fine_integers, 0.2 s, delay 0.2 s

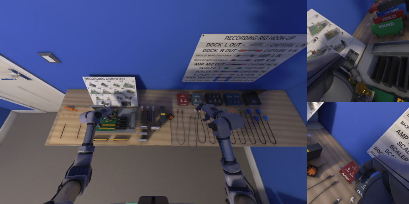R 432 -330 246, 0 0 -100, 96 26 0, 62, tips 15 8 124, 24 85 125, 5 85 125, -11 40 66, -27 38 59. L 467 351 84, -2 1 -100, -77 64 2, 15, tips 15 -25 124, 22 -68 125, 5 -43 64, -12 -41 57, -27 -39 52. Base. Head 0 66. Camera 220 0 926, 41 0 -91, 0 -100 0
43217,-33012,24605,-19038,-24940,-6,6232,1468,806,12427,2399,8538,12541,500,8539,12521,-1130,4001,6571,-2704,3760,5938,46701,35087,8436,13324,-28302,-231,1538,1506,-2531,12361,2236,-6809,12528,500,-4327,6405,-1157,-4095,5707,-2746,-3894,5212,0,0,0,22,11480

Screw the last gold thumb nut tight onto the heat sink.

43211,-33044,24608,-19048,-24950,8,6191,1479,829,12428,2419,8544,12541,500,8521,12519,-1134,4000,6580,-2711,3773,5933,46472,35008,8455,24429,-19708,-80,1631,1513,-2471,12373,2216,-6824,12515,500,-4304,7358,-1142,-3995,6505,-2722,-3801,5887,0,13,0,24,11480
